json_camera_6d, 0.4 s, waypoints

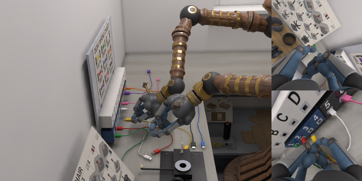R -10 142 1575, -70 58 41, 70 65 29, 0, tips 0 26 137, 10 0 176, 0 -25 95, -11 0 177. L 70 152 1192, -73 63 25, -67 -61 -43, 0, tips 0 -26 137, 17 0 178, 0 26 95, -18 0 179. Base. Camera 962, -6 -87 -49
{"right": {"position": [-0.010, 0.142, 1.575], "rotation": [0.097, -0.496, 0.863, 0.703, 0.648, 0.293], "gripper": 0.000, "thumb": [0.000, 0.026, 0.137], "index": [0.010, 0.000, 0.176], "middle": [0.000, -0.025, 0.095], "ring": [-0.011, 0.000, 0.177]}, "left": {"position": [0.070, 0.152, 1.192], "rotation": [0.124, 0.480, -0.868, -0.668, -0.606, -0.431], "gripper": 0.000, "thumb": [0.000, -0.026, 0.137], "index": [0.017, 0.000, 0.178], "middle": [0.000, 0.026, 0.095], "ring": [-0.018, 0.000, 0.179]}, "base": [0.000, 0.000, 0.000]}

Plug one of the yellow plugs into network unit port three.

{"right": {"position": [-0.026, 0.151, 1.582], "rotation": [0.093, -0.491, 0.866, 0.706, 0.646, 0.291], "gripper": 0.000, "thumb": [0.000, 0.035, 0.121], "index": [-0.010, 0.001, 0.162], "middle": [0.000, -0.025, 0.110], "ring": [0.007, -0.001, 0.164]}, "left": {"position": [0.070, 0.152, 1.191], "rotation": [0.125, 0.480, -0.868, -0.669, -0.605, -0.431], "gripper": 0.000, "thumb": [0.000, -0.034, 0.122], "index": [0.018, 0.000, 0.178], "middle": [0.000, 0.025, 0.110], "ring": [-0.017, 0.000, 0.179]}, "base": [0.000, 0.000, 0.000]}
